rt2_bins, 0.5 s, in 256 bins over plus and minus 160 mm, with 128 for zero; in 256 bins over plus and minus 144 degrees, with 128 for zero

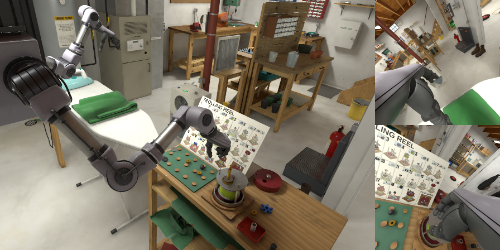R 551 -488 203, 0 7 -100, 92 -39 -3, 23, tips 15 28 125, 22 66 125, 5 66 125, -11 40 66, -27 38 59. L 593 425 416, 0 0 -100, -100 0 0, 96, tips 15 12 123, 26 -105 124, 5 -106 125, -16 -106 122, -40 -102 103. Base. Camera -110 -966 805, 61 60 -51, 73 -68 7

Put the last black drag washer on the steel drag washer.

0 124 210 90 132 127 145 193 128 128 128 128 128 128 128 128 128 128 128 128 128 128 128 128 128 128 128 128 128 0 128 128 128 128 128 128 128 128 128 128 128 128 128 128 128 128 128 128
